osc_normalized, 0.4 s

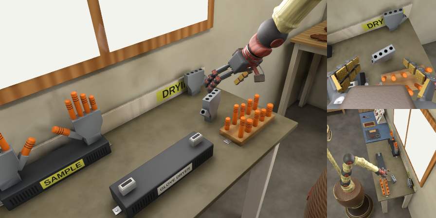R 598 -39 189, 56 0 -83, -26 -95 -17, 132. Base. Camera 162 642 651, 62 -53 -57, -69 -72 -8

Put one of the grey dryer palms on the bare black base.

[0.041, -0.022, -0.031, -0.066, 0.052, 0.163, -1.00, 0.000, 0.000, 0.000]
